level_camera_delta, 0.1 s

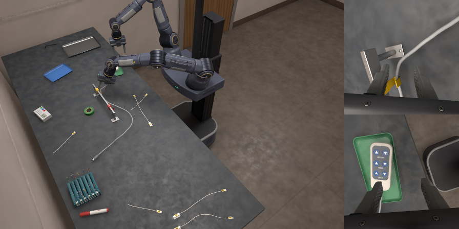R -385 1110 1554, 0 100 0, 95 0 31, 63. L -471 1179 1243, -46 88 -12, 85 48 20, 40. Base. Camera 1239, 0 76 65, 100 0 0

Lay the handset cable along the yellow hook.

R500500500 L520491505500500500500 B500500500
